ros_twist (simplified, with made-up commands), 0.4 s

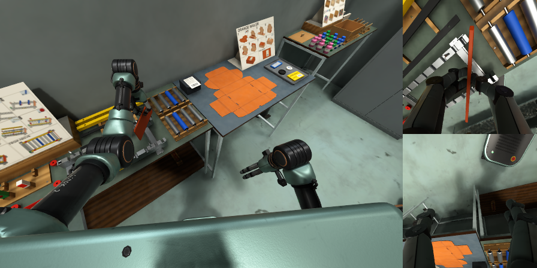R 333 -270 130, 21 0 -98, -30 95 -6, 126, tips 0 -75 146, 12 74 147, -12 74 147. L 643 242 177, -2 4 -100, -19 -98 -4, 0, tips 0 7 145, 12 -9 146, -12 -9 146. Base. Camera 125 -6 731, 55 -5 -83, -8 -100 0

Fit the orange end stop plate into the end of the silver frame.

right_twist: {linear: {x: 0.000, y: -0.001, z: 0.000}, angular: {x: 0.00, y: 0.00, z: 0.00}}
right_gripper: {position: 0.126}
right_thumb: {thumb_x: 0.000, thumb_y: 0.000, thumb_z: 0.000}
right_index: {index_x: 0.000, index_y: 0.000, index_z: 0.000}
right_middle: {middle_x: 0.000, middle_y: 0.000, middle_z: 0.000}
left_twist: {linear: {x: 0.019, y: -0.064, z: -0.048}, angular: {x: 0.06, y: -0.05, z: 1.28}}
left_gripper: {position: 0.000}
left_thumb: {thumb_x: 0.000, thumb_y: 0.000, thumb_z: 0.000}
left_index: {index_x: 0.000, index_y: 0.000, index_z: 0.000}
left_middle: {middle_x: 0.000, middle_y: 0.000, middle_z: 0.000}
cmd_vel: {linear: {x: 0.000, y: 0.000}, angular: {z: 0.000}}
